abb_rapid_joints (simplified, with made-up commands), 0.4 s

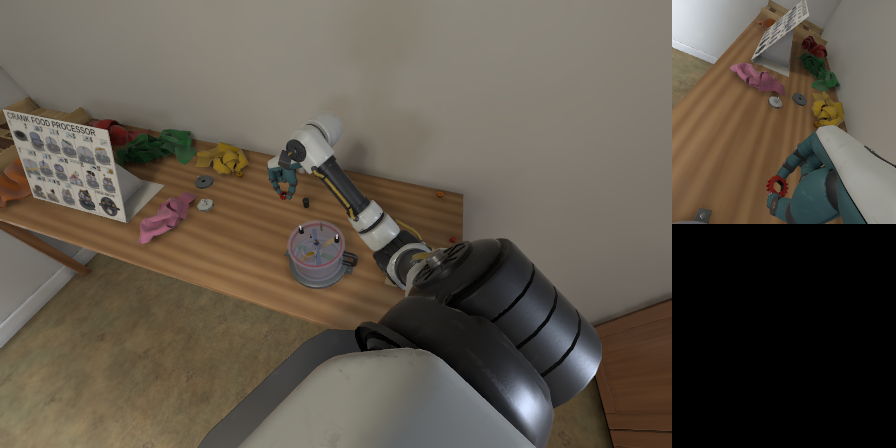R joints 21 27 110 44 -92 3, 497 -285 192, -6 18 -98, 96 27 -1, 9, tips 15 29 124, 15 61 125, 7 46 63, -10 43 56, -22 42 51. Torso joints 456. Base. Head -43 53. Camera 42 -57 690, 44 -41 -80, -68 -73 0
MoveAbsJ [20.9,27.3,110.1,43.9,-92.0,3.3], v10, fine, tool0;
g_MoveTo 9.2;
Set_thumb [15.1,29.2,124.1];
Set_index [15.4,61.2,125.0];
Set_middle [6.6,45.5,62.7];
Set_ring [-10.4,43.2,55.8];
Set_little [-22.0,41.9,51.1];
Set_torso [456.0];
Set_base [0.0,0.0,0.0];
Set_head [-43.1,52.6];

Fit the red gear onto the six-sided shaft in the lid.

MoveAbsJ [20.9,27.2,110.0,43.9,-92.0,3.3], v30, fine, tool0;
g_MoveTo 0.0;
Set_thumb [16.0,39.5,122.1];
Set_index [16.8,52.1,122.2];
Set_middle [6.5,44.7,63.3];
Set_ring [-10.2,42.7,55.9];
Set_little [-21.4,41.2,51.2];
Set_base [-9.1,-5.6,0.0];
Set_head [-42.9,52.6];
